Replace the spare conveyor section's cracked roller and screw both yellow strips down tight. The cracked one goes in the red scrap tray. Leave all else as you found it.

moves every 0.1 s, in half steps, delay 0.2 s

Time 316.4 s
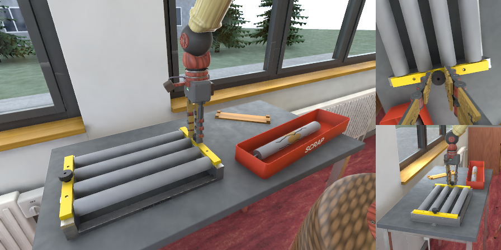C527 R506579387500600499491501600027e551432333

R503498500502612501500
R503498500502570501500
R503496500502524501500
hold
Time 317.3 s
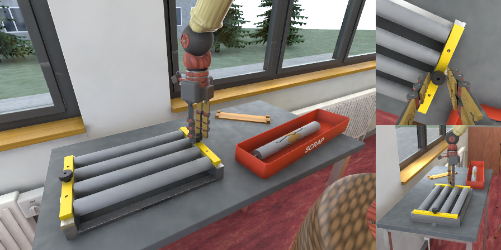C527 R506579387500600500561500579037e552432332

R504498498501382498500
R503496500500382500500
R503496500500382500500
R503496500501380498500
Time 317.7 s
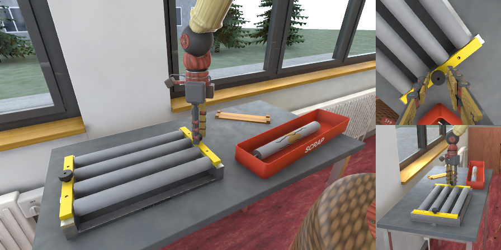C527 R507580387500600500507500600037e552432332

R503498500501380498500
R501498498500382500500
R503496500500382500500
R503496500501380498500
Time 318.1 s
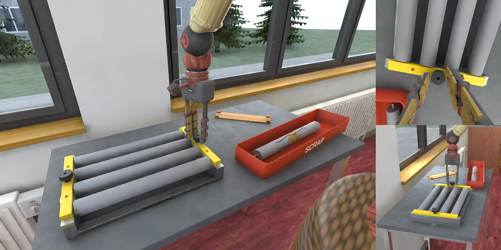C527 R507579387500600501426500568037e552432332

R503496500501380498500
R503498500501382498500
R503498500500382500500
R503498500498380499500
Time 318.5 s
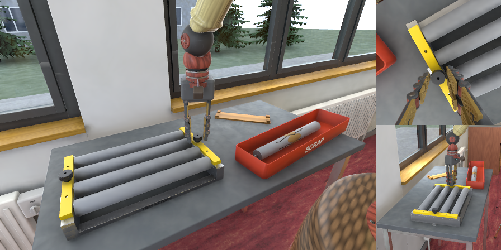C527 R507579387500600500401500485037e552432332

R503496500501380498500
R502496501501380498500
R501496498500382500500
R501498498500382500500
